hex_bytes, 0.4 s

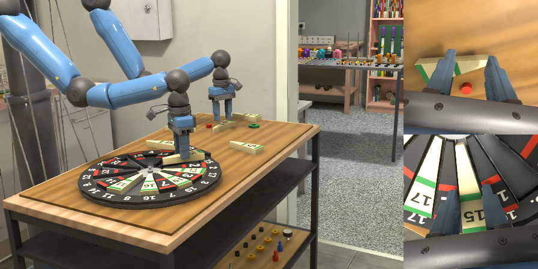R -83 495 1451, 1 100 0, -39 0 92, 32. L 58 499 1876, 0 100 0, -85 0 -52, 42. Base. Camera 569, -1 29 96, 100 5 0

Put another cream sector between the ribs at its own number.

800800800800800800B825B83918067FA80C5CE8CF800800800
